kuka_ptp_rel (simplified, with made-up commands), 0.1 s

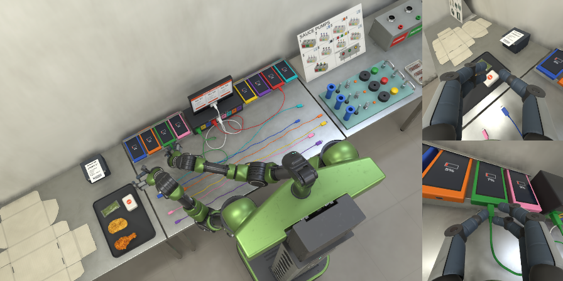R joints -50 47 50 -15 -47 112, 684 304 823, 85 -17 -50, 2 -93 36, 9, tips 0 -15 147, 12 18 146, -12 6 141. L joints 32 22 134 17 -102 90, 523 529 1002, 43 73 -52, 73 -63 -28, 20, tips 0 20 145, 12 -18 147, -12 -17 146. Torso joints 434. Base. Camera -226 361 2608, 42 -13 -90, -48 -87 -10

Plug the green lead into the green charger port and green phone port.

R: PTP_REL {A1 -0.13, A2 -0.21, A3 0.47, A4 -0.10, A5 -0.25, A6 0.08}
R: GRIP(6.4)
R: SET_thumb({thumb_x 0.0, thumb_y -5.1, thumb_z 1.0})
R: SET_index({index_x 0.0, index_y 1.3, index_z 0.0})
R: SET_middle({middle_x 0.0, middle_y 7.9, middle_z 3.1})
L: PTP_REL {A1 0.05, A2 -0.02, A3 0.11, A4 0.06, A5 -0.06, A6 0.01}
L: GRIP(20.2)
SET_base({forward 0.1, left 0.2, turn_left -0.05})
